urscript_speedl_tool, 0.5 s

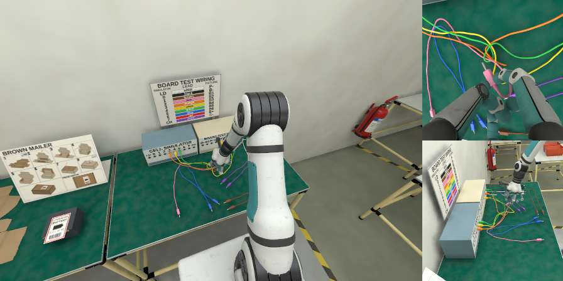R 24 777 631, -29 93 24, 72 38 -58, 39, tips 0 28 100, 11 -1 144, 16 22 109, -16 22 108, -12 -2 144. Base. Camera 1731, 0 68 73, 100 0 0

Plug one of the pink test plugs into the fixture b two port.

speedl(in_tool([0.069, -0.076, 0.035, 0.23, 0.42, 0.84]), a=5)
rq_move(191)
set_thumb([0.000, 0.000, 0.000])
set_index([0.000, 0.000, 0.000])
set_middle([0.000, 0.000, 0.000])
set_ring([0.000, 0.000, 0.000])
set_little([0.000, 0.000, 0.000])
set_base([0.000, 0.000, 0.000])
